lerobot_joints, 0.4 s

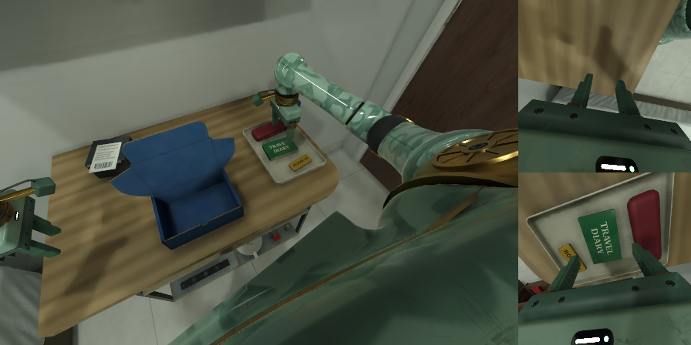R joints 39 47 -25 86 97 -125 -19, 487 -415 895, 1 0 -100, 97 -23 1, 89. L joints 55 36 -47 100 112 -139 0, 484 228 947, 0 0 -100, -99 15 0, 40. Torso joints 357. Base. Camera 118 -43 1383, 46 -35 -82, -60 -80 0
{"right_j1.pos": 39.1, "right_j2.pos": 46.8, "right_j3.pos": -25.0, "right_j4.pos": 85.7, "right_j5.pos": 97.1, "right_j6.pos": -125.3, "right_j7.pos": -19.2, "right_grip.pos": 81, "left_j1.pos": 54.7, "left_j2.pos": 36.0, "left_j3.pos": -46.6, "left_j4.pos": 99.5, "left_j5.pos": 112.2, "left_j6.pos": -139.3, "left_j7.pos": 0.1, "left_grip.pos": 36, "t1.pos": 357.1, "forward.pos": 0.0, "left.pos": 0.0, "turn_left.pos": 0.0}

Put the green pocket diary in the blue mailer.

{"right_j1.pos": 37.2, "right_j2.pos": 45.4, "right_j3.pos": -24.6, "right_j4.pos": 83.7, "right_j5.pos": 93.0, "right_j6.pos": -121.8, "right_j7.pos": -22.3, "right_grip.pos": 81, "left_j1.pos": 54.6, "left_j2.pos": 35.9, "left_j3.pos": -46.5, "left_j4.pos": 99.4, "left_j5.pos": 112.0, "left_j6.pos": -139.3, "left_j7.pos": -0.1, "left_grip.pos": 36, "t1.pos": 357.3, "forward.pos": 0.0, "left.pos": 0.0, "turn_left.pos": 0.0}
